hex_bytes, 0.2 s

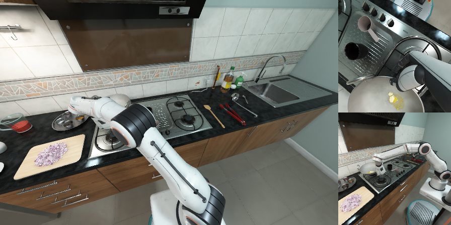R -386 578 603, -6 50 87, 33 83 -45, 1, tips 21 60 175, 31 79 178, 6 85 177, -18 85 172, -39 81 155. Base. Head -16 42. Camera 679, 0 67 74, 100 0 0

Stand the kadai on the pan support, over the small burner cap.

7D686584F7FA7E9829FFF800800800800800800800800800800800800800800800800800800800800
